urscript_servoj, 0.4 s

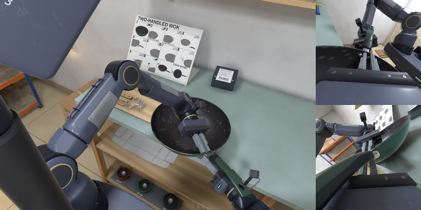R joints 64 63 36 120 62 45 40, 419 -122 68, 45 90 2, 76 -36 -54, 7. L joints -8 72 4 67 44 87 65, 441 -101 87, -62 -75 -22, -78 56 28, 10. Torso joints 526. Base. Camera -63 -209 746, 63 39 -67, 52 -85 0
servoj([1.1197, 1.0960, 0.6266, 2.0917, 1.0858, 0.7864, 0.7016]) # right
rq_move(239) # right
servoj([-0.1461, 1.2511, 0.0648, 1.1759, 0.7704, 1.5146, 1.1392]) # left
rq_move(231) # left
set_torso([0.526])
set_base([0.000, 0.000, 0.0000])

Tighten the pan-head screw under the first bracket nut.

servoj([1.1108, 1.1001, 0.6345, 2.0905, 1.0951, 0.7797, 0.7003]) # right
rq_move(255) # right
servoj([-0.1504, 1.2540, 0.0676, 1.1840, 0.7728, 1.5047, 1.1352]) # left
rq_move(255) # left
set_base([0.000, 0.000, 0.0002])
